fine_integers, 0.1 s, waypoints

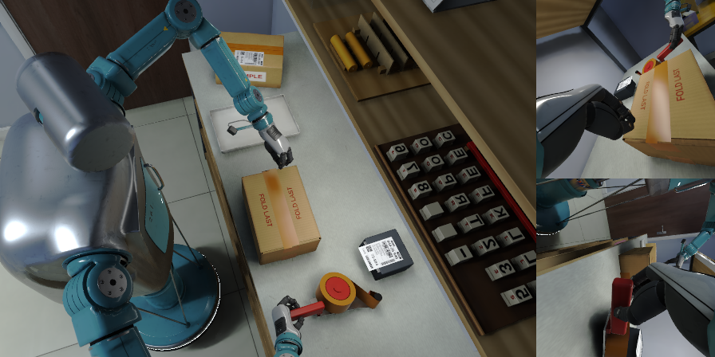R 450 -306 83, 59 19 -78, -27 96 3, 17, tips 13 29 124, 21 60 126, 5 63 125. L 503 129 164, 13 -19 -97, -59 77 -23, 0, tips 14 -44 122, 22 -53 126, 4 -50 125. Base. Camera 292 -455 1161, 14 47 -87, 98 -22 4
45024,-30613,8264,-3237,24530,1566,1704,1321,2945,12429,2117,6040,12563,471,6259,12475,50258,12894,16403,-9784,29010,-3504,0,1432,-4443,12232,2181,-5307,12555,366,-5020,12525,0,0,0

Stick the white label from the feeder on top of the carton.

44647,-30783,3853,-3417,24349,1356,149,1951,4833,11834,2012,4590,12011,474,5518,12220,50279,12883,16426,-9834,28977,-3538,0,1466,-4425,12260,2166,-5076,12456,390,-5029,12499,-9,31,-5
